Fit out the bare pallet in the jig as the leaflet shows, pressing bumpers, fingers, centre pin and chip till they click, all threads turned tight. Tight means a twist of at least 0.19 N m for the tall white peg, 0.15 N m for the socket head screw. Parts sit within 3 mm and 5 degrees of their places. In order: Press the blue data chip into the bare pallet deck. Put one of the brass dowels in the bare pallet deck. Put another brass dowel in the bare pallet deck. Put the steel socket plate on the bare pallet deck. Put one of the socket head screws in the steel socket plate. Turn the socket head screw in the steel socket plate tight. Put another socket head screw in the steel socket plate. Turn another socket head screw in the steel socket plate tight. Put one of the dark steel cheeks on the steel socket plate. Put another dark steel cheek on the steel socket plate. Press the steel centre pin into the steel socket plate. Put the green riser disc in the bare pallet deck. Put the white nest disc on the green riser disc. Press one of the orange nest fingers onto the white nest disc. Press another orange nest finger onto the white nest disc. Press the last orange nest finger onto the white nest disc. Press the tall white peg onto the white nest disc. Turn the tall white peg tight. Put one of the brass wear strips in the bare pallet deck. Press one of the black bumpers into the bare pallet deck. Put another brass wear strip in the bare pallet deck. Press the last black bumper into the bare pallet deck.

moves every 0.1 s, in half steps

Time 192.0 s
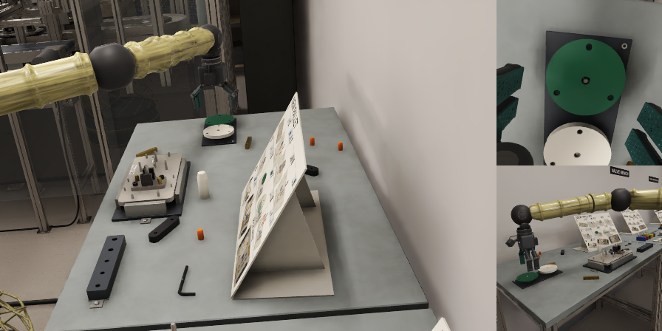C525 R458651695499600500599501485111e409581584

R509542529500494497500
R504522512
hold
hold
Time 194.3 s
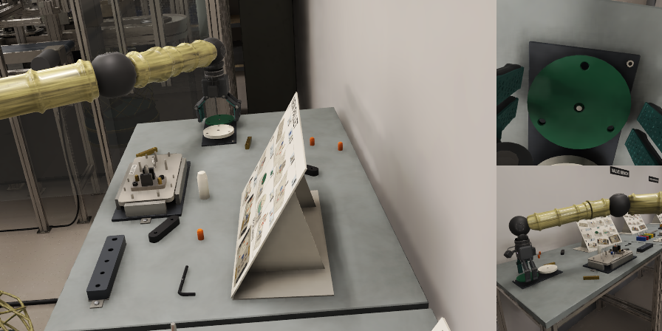C525 R460660697500600500599500487111e408587589

hold
R499498502
hold
hold
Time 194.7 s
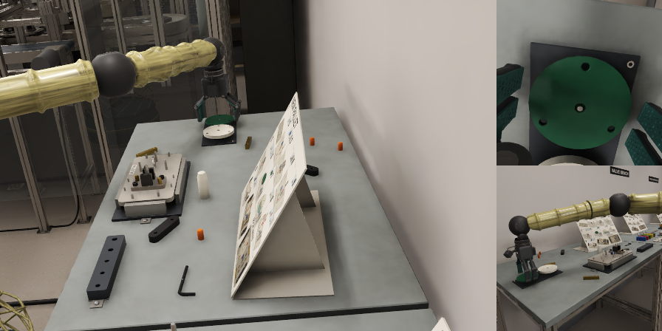C525 R459660697500600500599500487111e408587589

R500500500500500500460
R500500500500500500460
R500500500500500500460
R497500500500500500460
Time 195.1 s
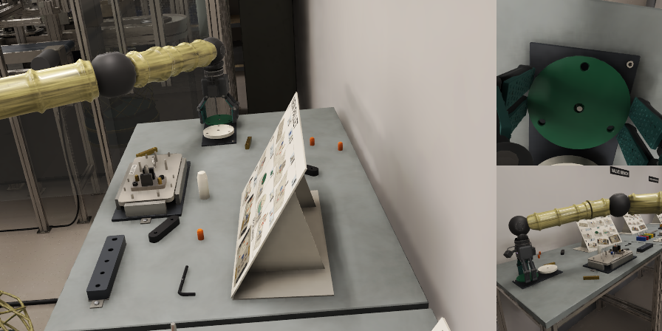C525 R459660697500600500599500487096e408587589

R497498500500500500490
R500486500500500500490
R500472500500500500490
R498464499
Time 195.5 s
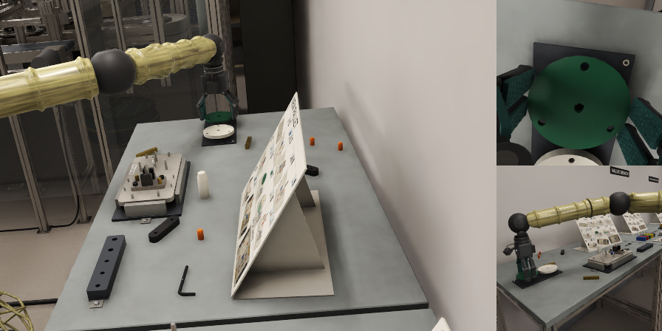C525 R459656697500600500599500487096e408586589

R496466495
R487460469e516478453
R476452437
R465448407502500501500
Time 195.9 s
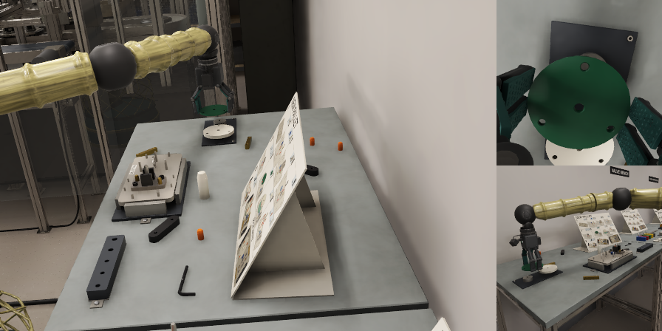C525 R456648688501600500599499487096e411580579

R456454396e528462370
R455462390e521474368
R454472385e515478371
R455478380e508478371
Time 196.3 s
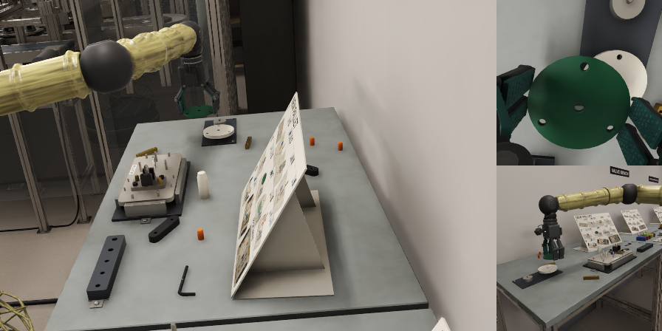C525 R446640664501600501599499487096e416572550

R453484379e500484371
R452490381e494490373
R453494382e489496377
R453498382e483500378
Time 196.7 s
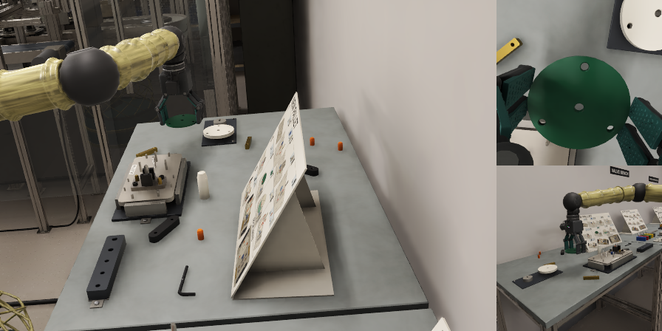C525 R436638638501600501599499487096e415570522

R452502381e477502379
R452506381e472508380
R452510383e467512384
R459514395e466516395
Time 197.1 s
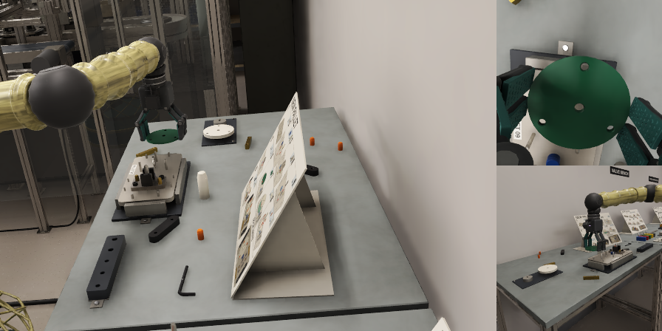C525 R426640612501600501599499487096e409571496

R464516409e467518411
R471518430
R478518451
R488510475
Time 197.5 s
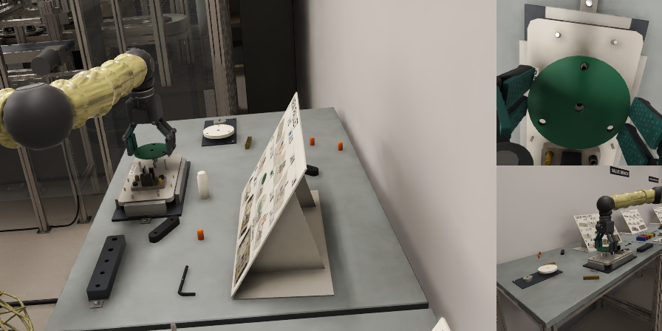C525 R421644599500600501599500487096e403574481

R496506492
hold
hold
hold
R503504500
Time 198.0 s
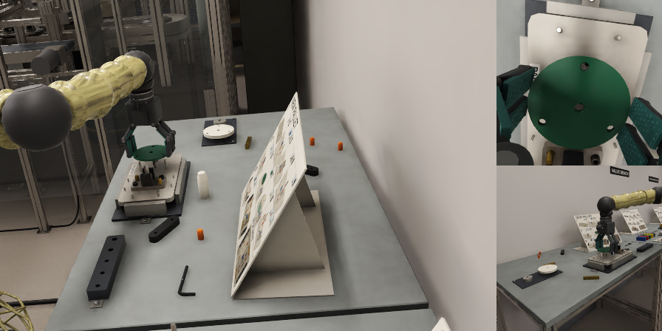C525 R421644598500600500599500487096e402575480

R504508501
R502512501
R499512502501498498500
R499510502
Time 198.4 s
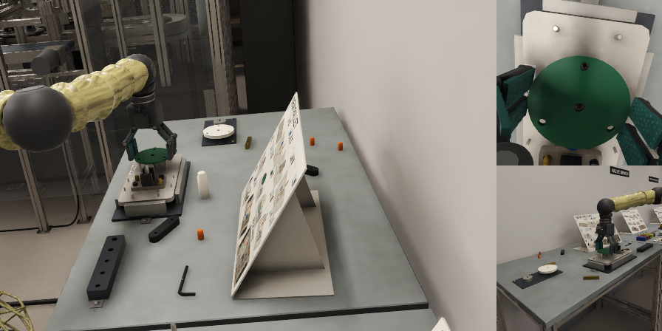C525 R421647598500600500599500487096e403575480

R500510500
hold
hold
hold
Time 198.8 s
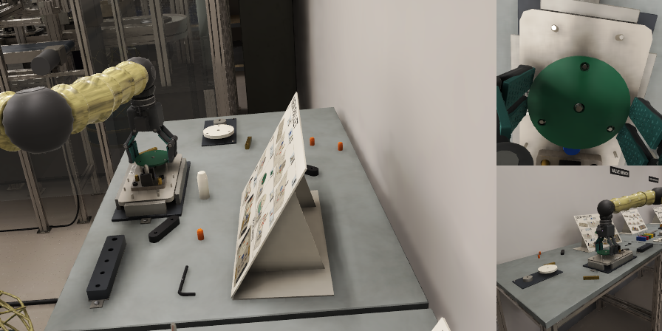C525 R422648598500600501599500488096e403576480

R498508499
R500516500
R500520500e502510501
R500520500e502512501
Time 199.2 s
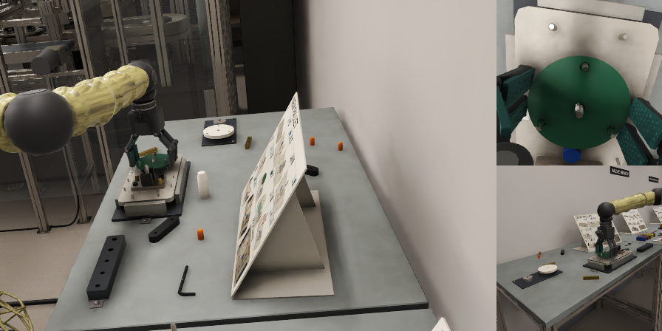C525 R422652598500600501599500488096e403577480

R500520500e502512501
R500518500
hold
R500504500
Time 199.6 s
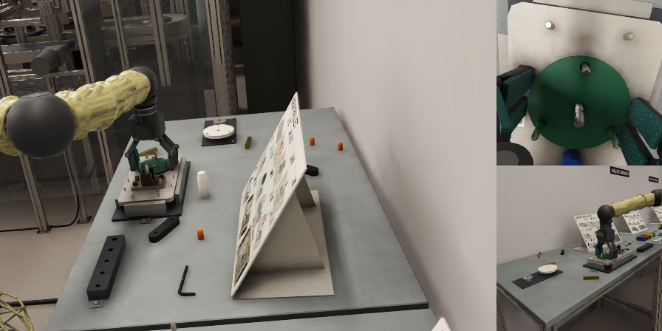C525 R422654598500600501599500487096e403579480

hold
hold
R500502500498500499515
hold
hold
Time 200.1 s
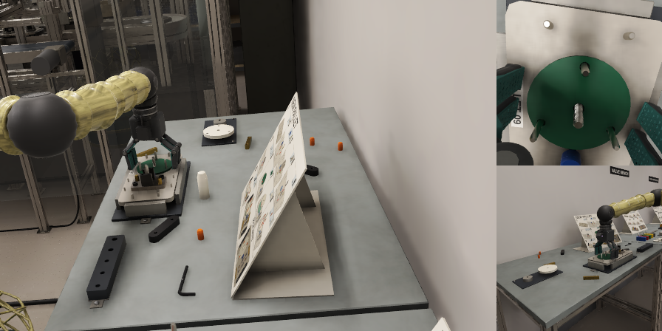C525 R422655598500600500599500487111e403579481

R497500500
R497490500
R499474502
R499456502
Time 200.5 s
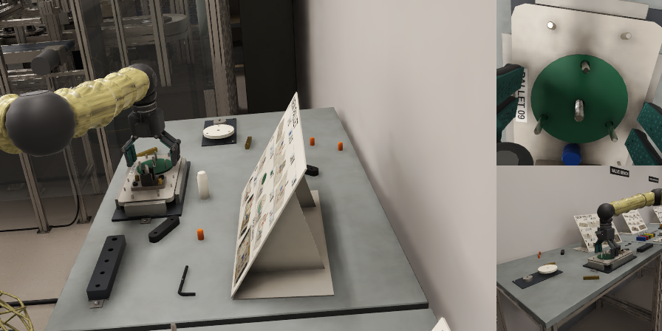C525 R422651598500600500599500487111e403578480

R499444502
R511448520500502500500e505486513
R530462555500504500500e524488553
R548476588500506500500e537484587
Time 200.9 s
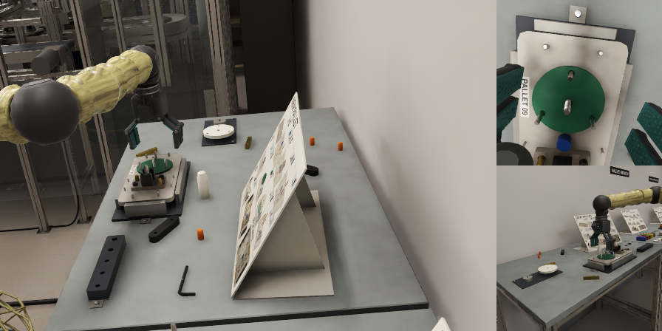C525 R426642606500600500599500486111e405574485

R558482609500508500500e541482609
R560486613500508500500e538486617
R562494614500508500500e533490621
R565502616501508498500e527496622
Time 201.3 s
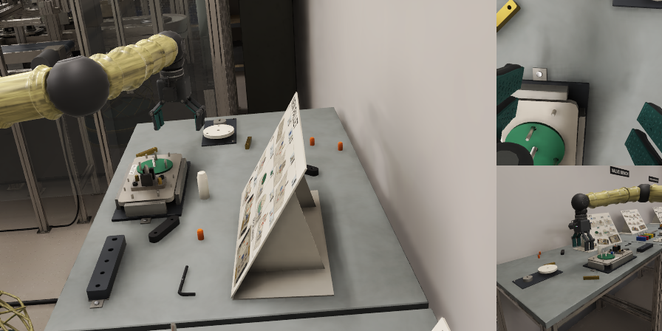C525 R439639630499600500598501479111e413571510

R564512618501506498500e521504623
R560520616501506496500e516512626
R560530613501508496500e510518625
R557538603502508497500e506528617
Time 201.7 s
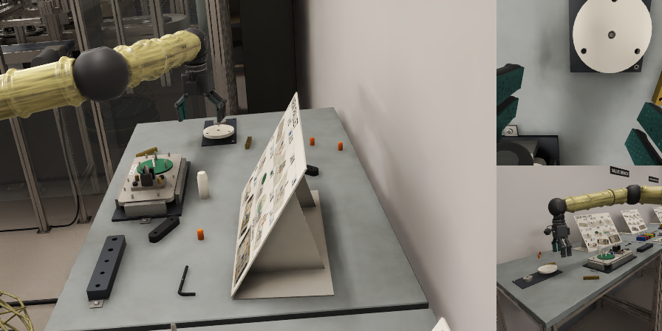C525 R452644655499600500597501474111e417573537

R549548591501506498500
R539548569502506497500
R529542550
R517528529501502496500
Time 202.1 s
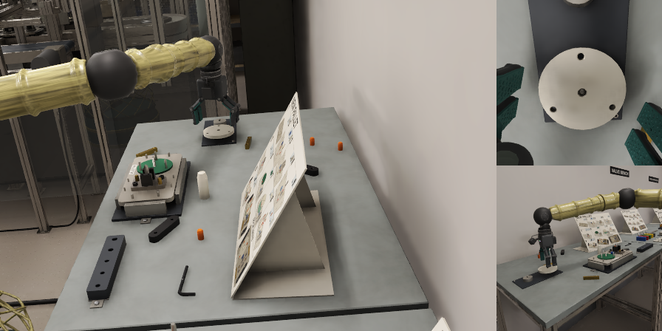C525 R460653669499600500596501471111e416579556

R505514511
R502504501
hold
hold
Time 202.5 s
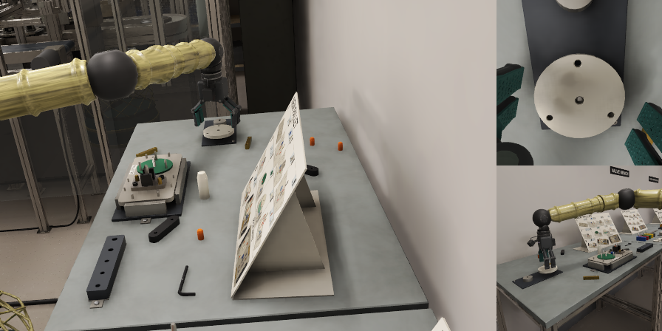C525 R460655669501600500596499471111e416579558

R501500498
hold
R502500497
hold
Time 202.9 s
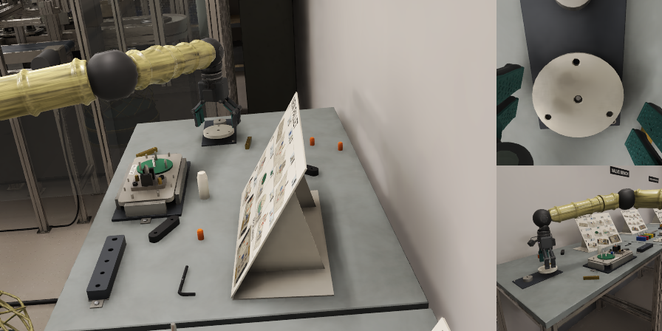C525 R461655669501600500596499471111e416579558

hold
hold
R497510500502502501500e502516497
R496524502500502503500
R497528500
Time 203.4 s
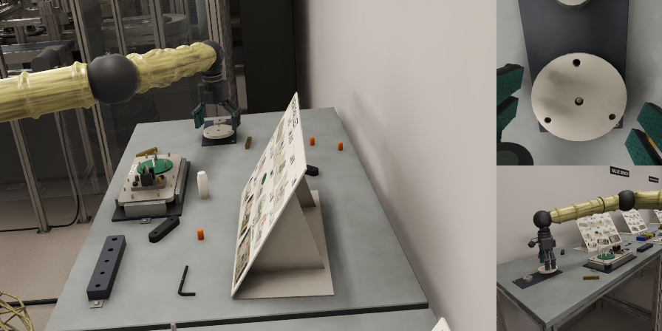C525 R460656669500600501595500470111e416582558

R499520502
R497510500
hold
hold
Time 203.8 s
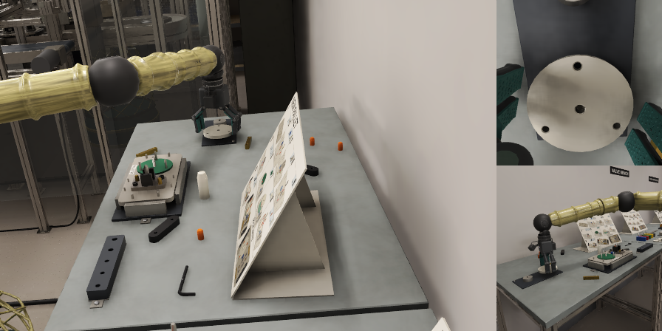C525 R460660669500600500595500470111e416583558

hold
hold
hold
R498498503
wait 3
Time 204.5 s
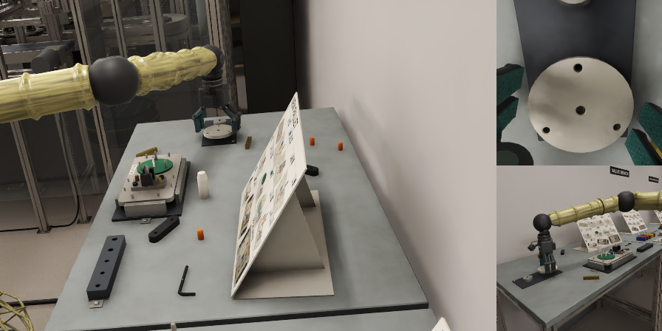C525 R460660669500600500595500470111e416583559

R497500500500500500460
R497500500500500500460
R500500500500500500460
R497500500500500500460
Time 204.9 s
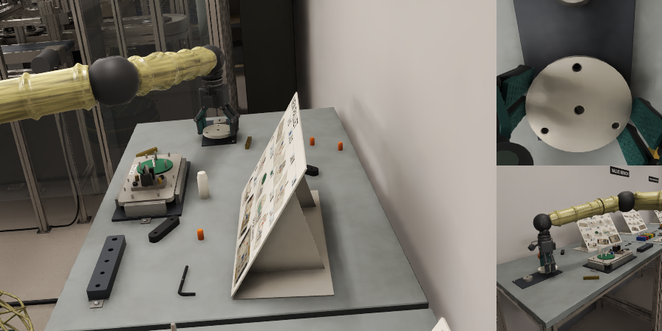C525 R460660669500600500595500470097e416583559

R497500500500500500490
R498500503500500500490
R498492503500500500490
R496480502
R496468502
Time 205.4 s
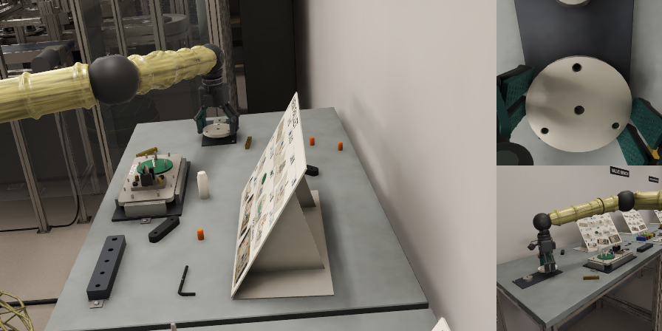C525 R460658669500600500595500470097e416582558

R499464502e500490500
R493458483
R476448454
R460438425e504462407
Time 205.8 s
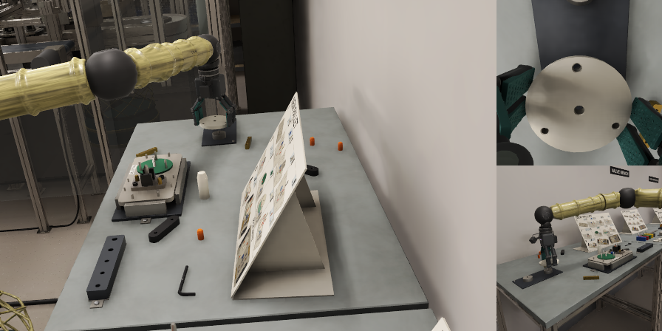C525 R458650665500600500595500470097e416577552

R447442404e500466388
R441454395e496474380
R437466392e490478378
R434478388e486488378
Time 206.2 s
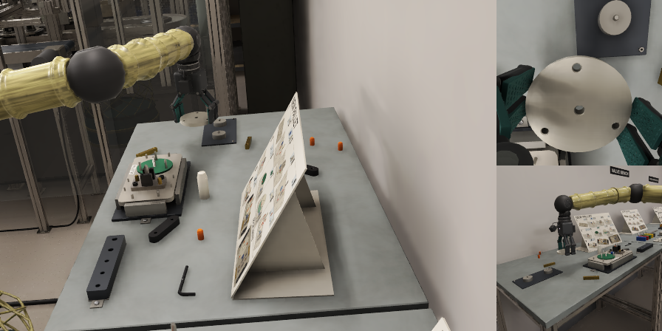C525 R446640644501600501595499470097e416570527

R435486384e480496376
R436496382e474502377
R437504385e469508381
R439510391e466514388
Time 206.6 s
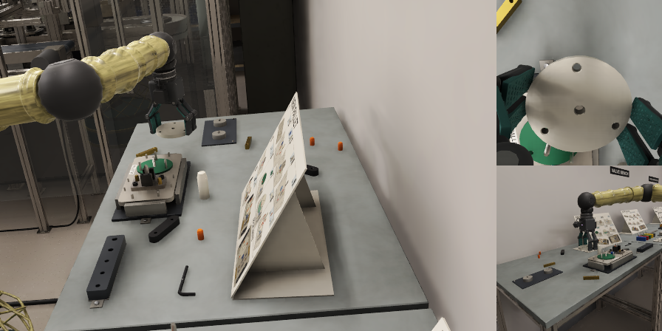C525 R432638619501600501595499470097e410571500

R444514402
R454518419
R464520440
R478518462
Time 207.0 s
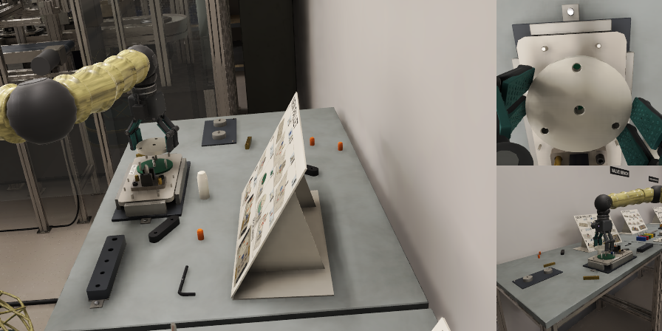C525 R422642601500600501595500470097e403573482

R491512484
hold
hold
hold
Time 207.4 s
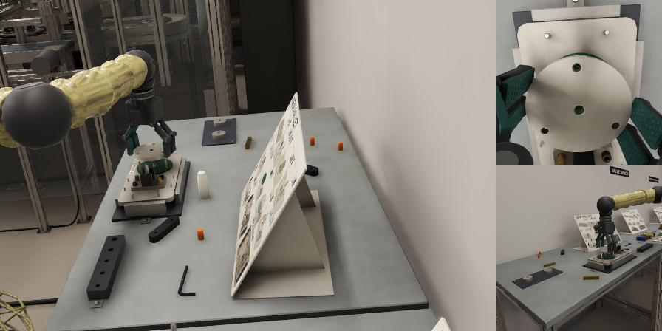C525 R421644599500600500595500470097e403574480

R497498500
hold
R499502502
R502508501500498500500
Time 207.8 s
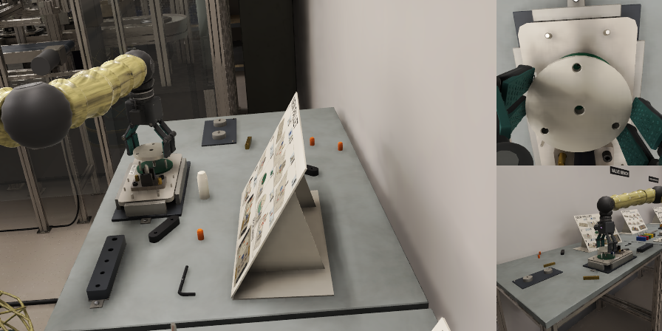C525 R421644599500600500595500470097e403574480

R500512500500496500500
R500512500
R500512500e501512498
R498512499
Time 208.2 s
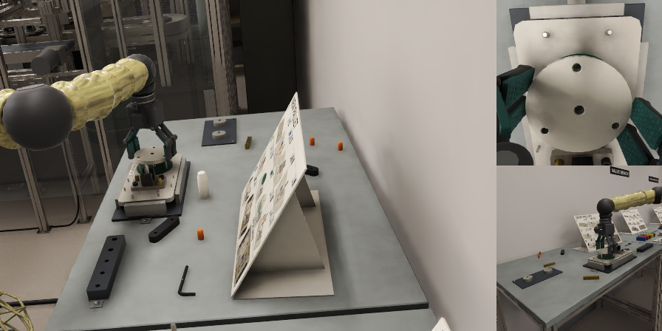C525 R421647599500600500596500471097e403575480

R498510499
hold
hold
hold
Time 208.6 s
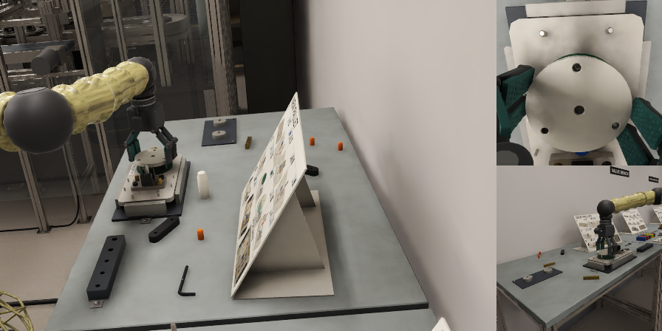C525 R421648598500600500596500471097e403576480

R497508500
R497518500
R497524500
R497522500
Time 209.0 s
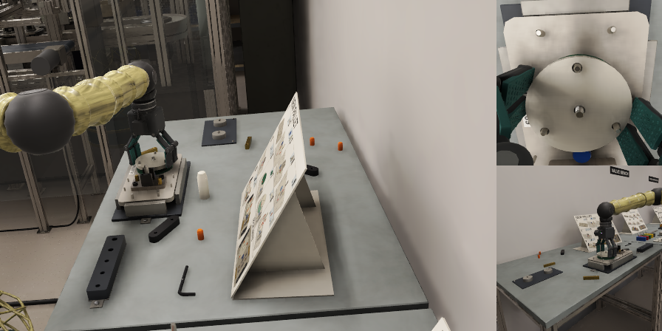C525 R421652598500600500596500471097e403577480

R497514500
hold
hold
R497504500499500502510
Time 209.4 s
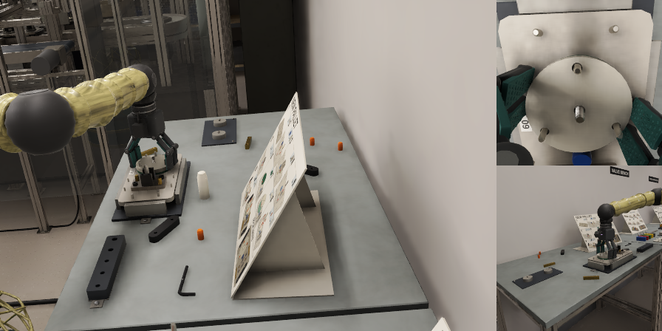C525 R421653598501600500596499471097e403577480

R497504500499500502508
hold
hold
R500486500
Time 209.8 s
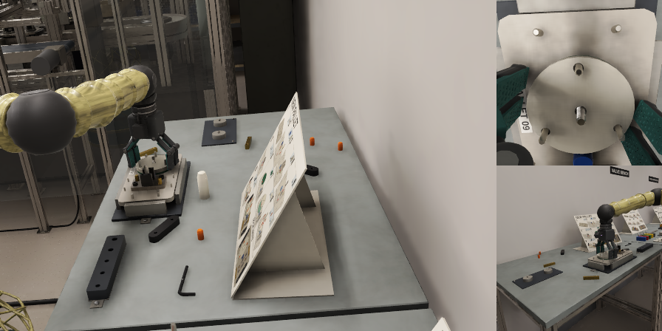C525 R421653598500600500596500471105e403577481

R500464500
R499446502e496490495
R499440502
R500454500
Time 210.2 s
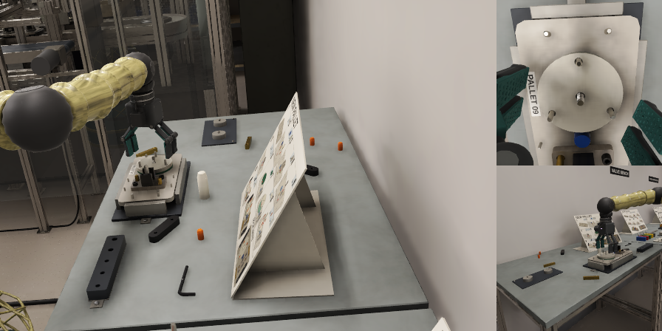C525 R421644598500600500596500471105e403575480

R499478502500500500500
hold
hold
hold
hold
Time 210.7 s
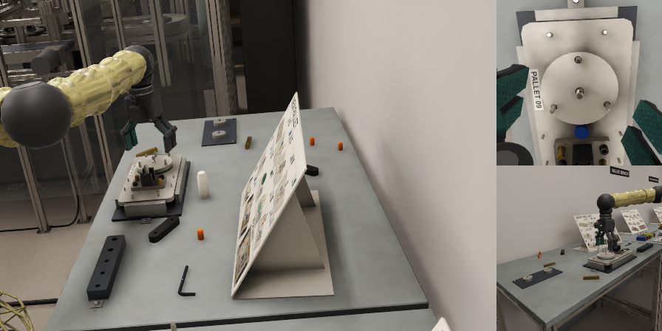C525 R421641598500600500596500471105e402574480

R509486480500500500460
R522474454500500500460
R535468429500500500460
R544470413500500500460e461512434
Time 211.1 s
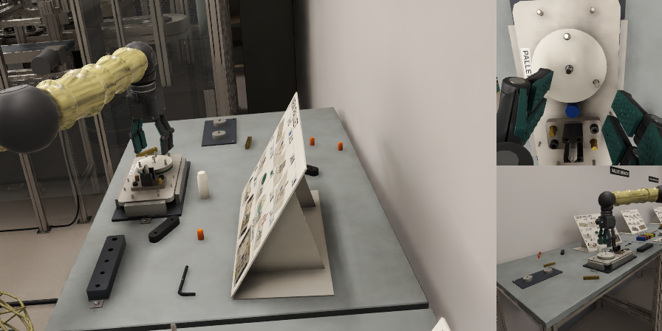C525 R426637589500600500596500471061e398573472

R552478402500500500469e456522427
R555486390e451524427
R558494387e449520430
R557500384e452522439
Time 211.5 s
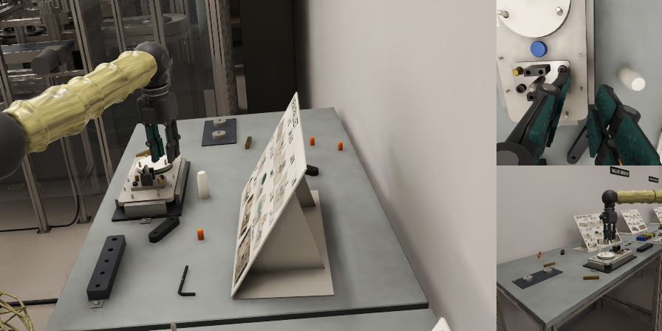C525 R438633567500600501596500471030e388578456

R558510387e453526442
R558522387e455526449
R555536390
R551546396
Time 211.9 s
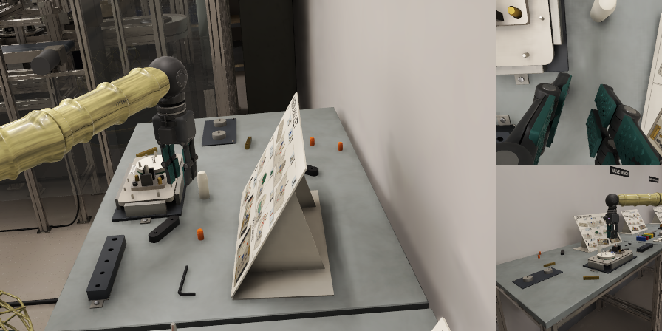C525 R449637545500600501596501471030e378584445

R544554413
R535558432
R523552453
R515542472
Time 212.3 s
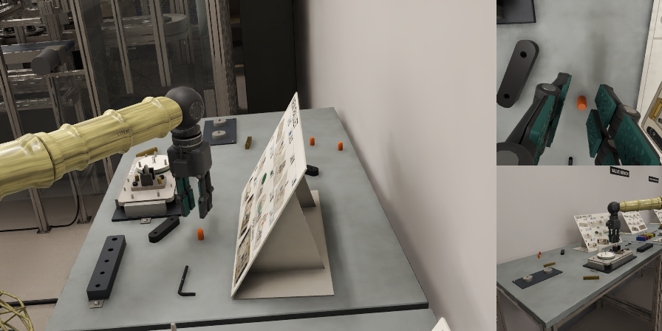C525 R459650526499600501596501471030e373587441

R505524489
R500506500
hold
hold
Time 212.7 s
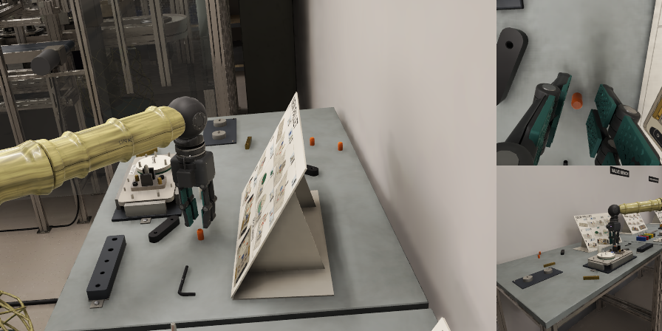C525 R460653524500600501596500471030e373587440

hold
R499498504
R501498506
hold
